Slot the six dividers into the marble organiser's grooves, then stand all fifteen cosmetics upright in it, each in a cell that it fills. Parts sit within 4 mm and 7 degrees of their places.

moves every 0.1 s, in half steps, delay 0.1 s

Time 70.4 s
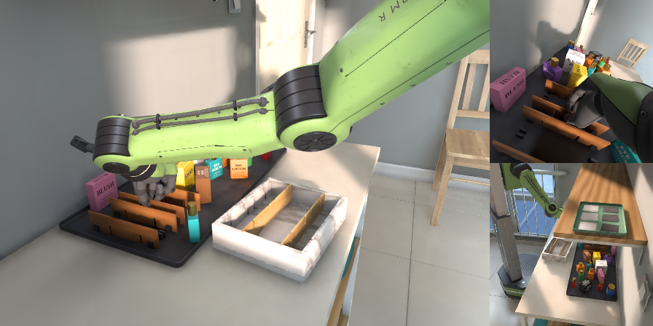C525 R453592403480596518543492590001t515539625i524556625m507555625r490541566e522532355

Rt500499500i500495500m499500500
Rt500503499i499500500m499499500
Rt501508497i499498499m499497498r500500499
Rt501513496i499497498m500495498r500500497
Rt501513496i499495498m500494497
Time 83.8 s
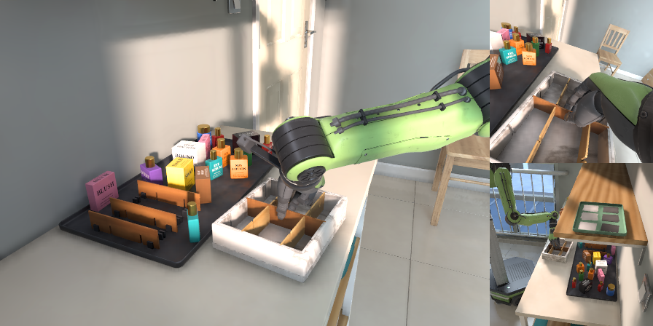C525 R519589387476595519553496585004t515538625i524557625m506557625r490543556e589532367

R500486500502500499500t500497500i500502500m500503500r500499502
R502478499504500500500t500498500i500501500r500499505
R502468499504500500500r500499505
R499462503506500499500t500499500r500499505
R491456519511500500500r500499505
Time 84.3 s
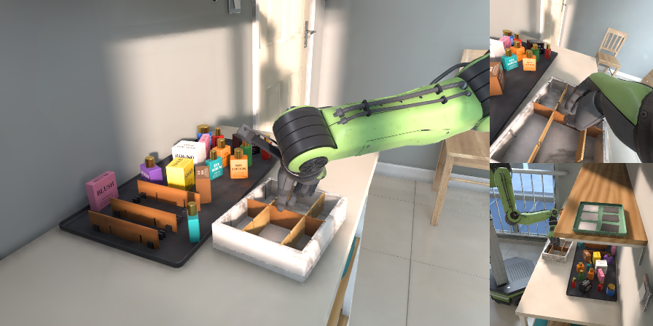C525 R519583387477595523553493585010t515535624i524560625m506560625r490542561e589530369

R482454539513502501500t500498500i500501500m500501500r500499504
R475466566514504502500r500499503
R468480586516504506500m500501500
R467486598515502509500
R469486599513502510500
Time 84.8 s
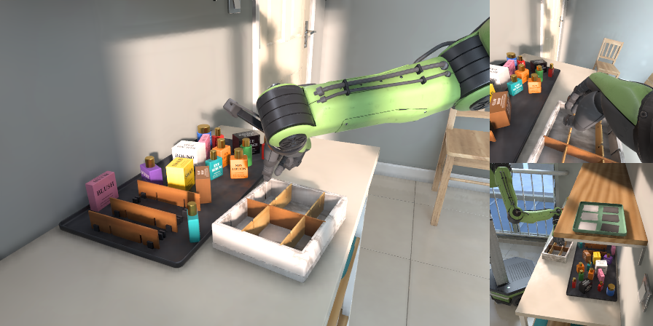C525 R512575406474590534555485582013t515533624i524561625m506561625r490540566e583523375

R469484599511502510500
R470486596510502513500
R473498597508500514500
R480510594504498514500
R488518576500496511500
